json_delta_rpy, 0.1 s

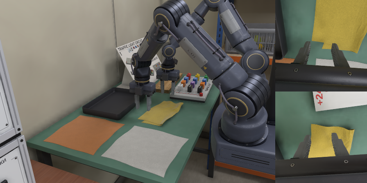R 452 -173 64, 1 0 -100, -100 0 -1, 45. L 494 41 63, 1 0 -100, -100 0 -1, 45. Base. Camera 35 970 550, 43 -83 -37, -89 -45 -4

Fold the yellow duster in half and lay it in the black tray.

{"right": {"position": {"x": 2.9, "y": -1.1, "z": -1.2}, "rotation": {"roll": 0.3, "pitch": 0.6, "yaw": 0.0}}, "left": {"position": {"x": 4.5, "y": -0.6, "z": -1.0}}}
